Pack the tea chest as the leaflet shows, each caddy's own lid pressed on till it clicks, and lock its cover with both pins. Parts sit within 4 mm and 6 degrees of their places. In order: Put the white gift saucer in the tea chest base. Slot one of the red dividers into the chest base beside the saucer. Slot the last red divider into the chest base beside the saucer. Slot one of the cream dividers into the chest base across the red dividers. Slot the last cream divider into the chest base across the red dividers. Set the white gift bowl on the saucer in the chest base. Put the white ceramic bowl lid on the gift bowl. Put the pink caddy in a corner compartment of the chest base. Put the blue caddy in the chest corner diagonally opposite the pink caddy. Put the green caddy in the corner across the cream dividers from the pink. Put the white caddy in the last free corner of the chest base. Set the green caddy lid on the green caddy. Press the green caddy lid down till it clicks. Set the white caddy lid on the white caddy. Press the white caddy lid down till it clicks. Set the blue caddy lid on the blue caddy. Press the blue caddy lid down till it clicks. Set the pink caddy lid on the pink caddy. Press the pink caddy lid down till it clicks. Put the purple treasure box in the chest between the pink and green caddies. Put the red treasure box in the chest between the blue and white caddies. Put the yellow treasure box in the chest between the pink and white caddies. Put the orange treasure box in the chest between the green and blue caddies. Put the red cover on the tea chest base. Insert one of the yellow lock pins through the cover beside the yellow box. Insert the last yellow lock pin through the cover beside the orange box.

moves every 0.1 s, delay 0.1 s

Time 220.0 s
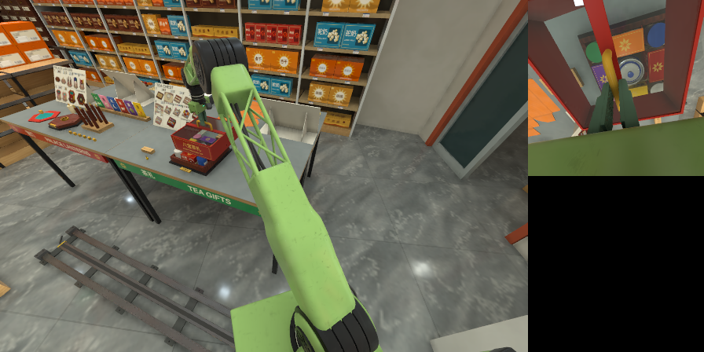C543 R413635491500600500458500409011e468538395 E484543

R470522494
R485522497500501500500
R495515499
R500505500
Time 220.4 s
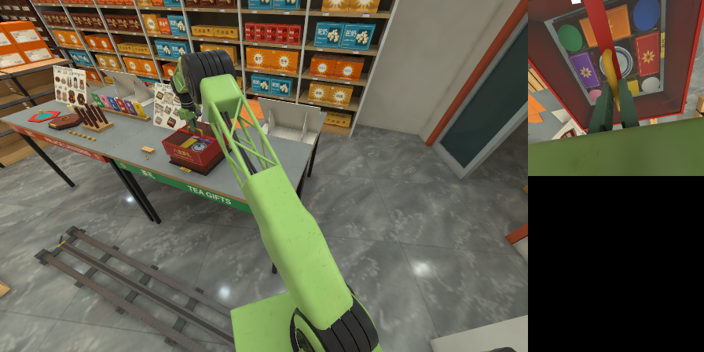C543 R405645489500600500458500409011e462543396 E484543

hold
hold
R500498500
hold
hold
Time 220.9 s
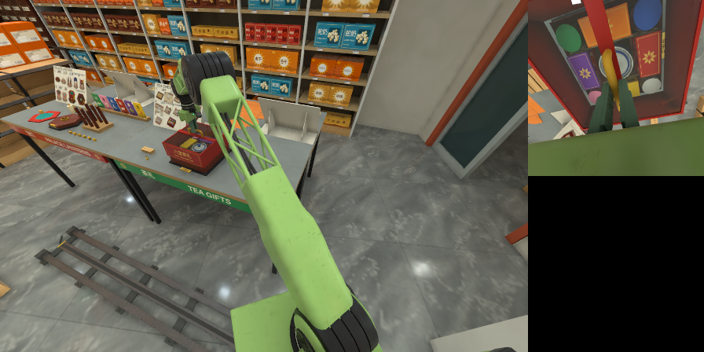C543 R405645489500600500458500409011e462544396 E484543

hold
R500499500
R500501500
R500502500
R500503500
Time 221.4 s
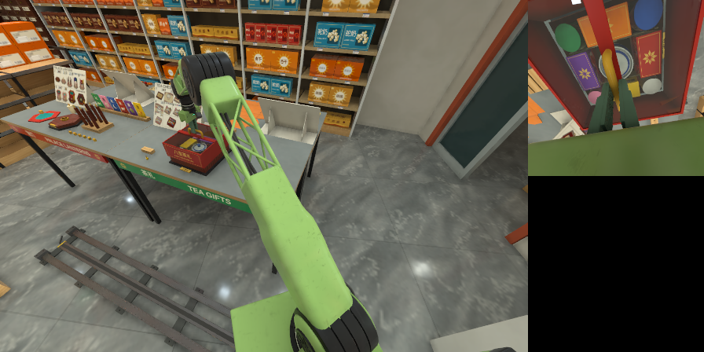C543 R405646489500600500458500409011e462544396 E484543

R500503500499500501500
R500503499
R500503499
R500503500
